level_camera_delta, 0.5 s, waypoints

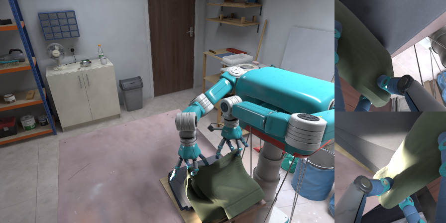R 71 637 660, 8 98 -15, 43 -17 -89, 0, tips 0 -2 120, 76 0 122, 0 11 119, -83 0 119. L 258 635 773, 8 99 -15, -43 17 89, 1, tips 0 -13 115, 76 0 121, 0 -27 121, -83 0 119. Base. Camera 1659, -2 48 88, 100 4 0

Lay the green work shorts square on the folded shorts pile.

R480546549491499495499t500524478i499500499m500467470r498500499 L480552551491498496499t500483482i500500500m500537475r498500498 B500500500
